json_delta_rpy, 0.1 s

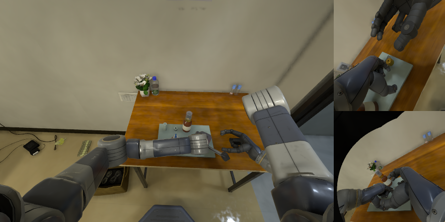R 419 -247 166, 17 95 -26, 98 -18 0, 68, tips 15 5 124, 24 88 126, 6 89 125, -10 40 66, -21 39 60. L 434 -171 62, 0 0 -100, -86 50 0, 30, tips 15 -16 124, 15 -77 126, 6 -43 74, -10 -40 66, -21 -39 59. Base. Camera 113 1 692, 67 2 -74, 3 -100 0

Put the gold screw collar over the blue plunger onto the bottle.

{"left": {"position": {"x": 1.8, "y": 0.6, "z": 0.1}, "rotation": {"roll": 0.0, "pitch": 0.0, "yaw": -0.8}}}
